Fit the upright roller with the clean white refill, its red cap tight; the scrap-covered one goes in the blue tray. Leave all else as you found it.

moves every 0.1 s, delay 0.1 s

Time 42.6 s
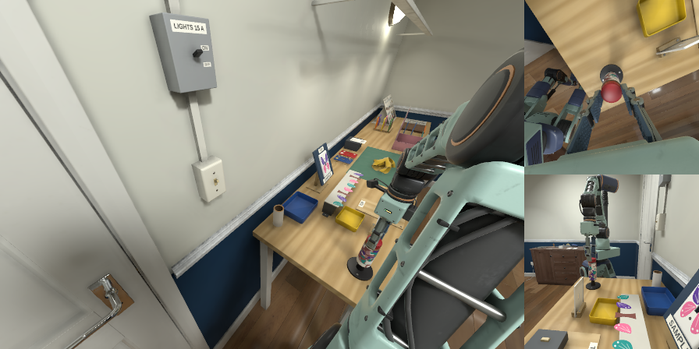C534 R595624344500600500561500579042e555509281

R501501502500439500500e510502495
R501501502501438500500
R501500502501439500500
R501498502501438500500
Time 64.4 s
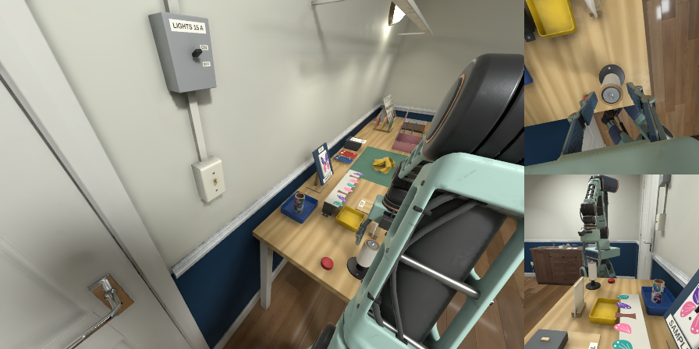C534 R594630343500600500579500439068e551509285

R490469503
R475478507
R461493509
R453509508
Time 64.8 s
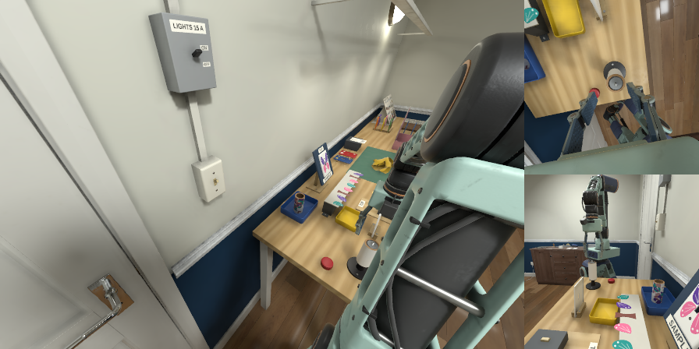C534 R587619345500600501579500438068e544507281

R454524506
R462537503
R471545501
R479550500
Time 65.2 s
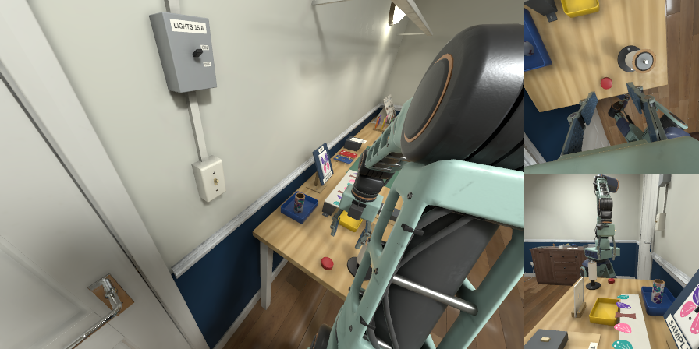C534 R569631348500600500579500439068e543508285

R487549500
R494545500
R498534500500501500500e514512522
R499522499
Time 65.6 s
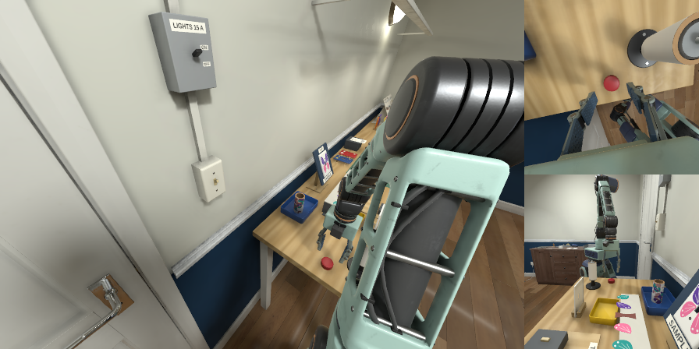C534 R564651348500600500579500438068e549513297

R500511500
hold
R500501500
hold
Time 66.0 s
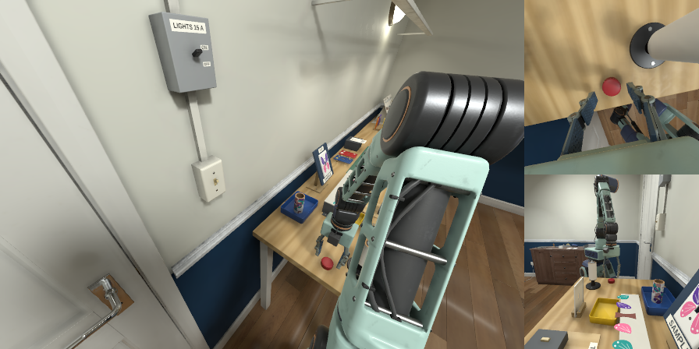C534 R564656348500600500578500438068e550515299

hold
R500508500
R500516500
R500518500
R500513500
